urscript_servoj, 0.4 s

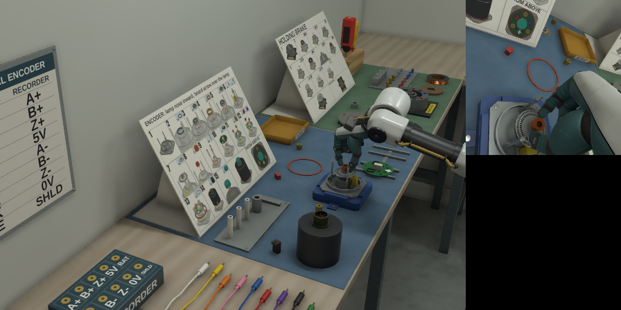R joints 10 29 94 9 -71 35, 492 -452 90, 3 0 -100, 85 -52 3, 11, tips 15 29 124, 15 64 126, 7 45 62, -10 43 56, -22 42 50. Torso joints 453. Base. Camera 150 844 797, 40 -79 -46, -89 -46 0
servoj([0.1830, 0.5136, 1.6390, 0.1552, -1.2418, 0.6026])
rq_move(227)
set_thumb([0.015, 0.029, 0.124])
set_index([0.015, 0.064, 0.126])
set_middle([0.007, 0.045, 0.062])
set_ring([-0.010, 0.043, 0.056])
set_little([-0.022, 0.042, 0.050])
set_torso([0.453])
set_base([0.000, 0.000, 0.0000])

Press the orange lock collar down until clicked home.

servoj([0.1886, 0.5176, 1.6436, 0.1616, -1.2576, 0.5996])
rq_move(224)
set_thumb([0.015, 0.028, 0.124])
set_index([0.015, 0.065, 0.126])
set_middle([0.007, 0.044, 0.070])
set_ring([-0.010, 0.041, 0.062])
set_little([-0.021, 0.039, 0.057])
set_base([0.000, 0.000, -0.0001])
